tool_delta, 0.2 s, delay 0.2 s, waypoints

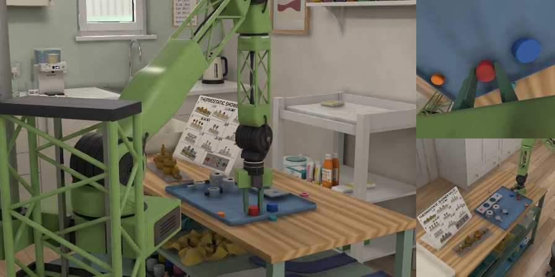R 140 615 1847, 0 100 0, 97 0 23, 34. Base. Camera 628, 0 20 98, 100 0 0

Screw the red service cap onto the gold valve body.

R507498475500500500490 B500500500
